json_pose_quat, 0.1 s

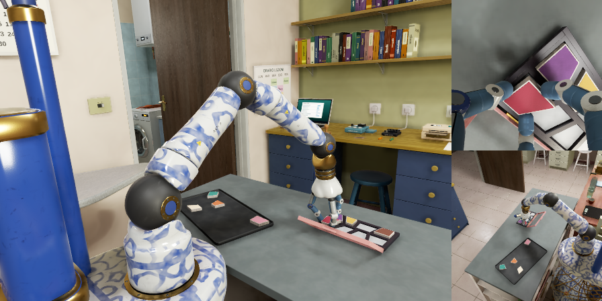R 615 -113 29, 13 -4 -99, 26 -96 8, 35, tips 0 -25 147, 22 13 146, -23 12 147. Base. Camera -246 -517 506, 69 68 -25, 69 -72 -6
{"arm": {"position": [0.615, -0.113, 0.029], "rotation": [0.031, 0.989, 0.131, 0.061], "gripper": 0.035, "thumb": [0.000, -0.025, 0.147], "index": [0.022, 0.013, 0.146], "middle": [-0.023, 0.012, 0.147]}, "base": [0.000, 0.000, 0.000]}

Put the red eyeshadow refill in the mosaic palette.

{"arm": {"position": [0.616, -0.112, 0.030], "rotation": [0.031, 0.989, 0.131, 0.062], "gripper": 0.037, "thumb": [0.000, -0.026, 0.146], "index": [0.023, 0.013, 0.146], "middle": [-0.024, 0.013, 0.147]}}
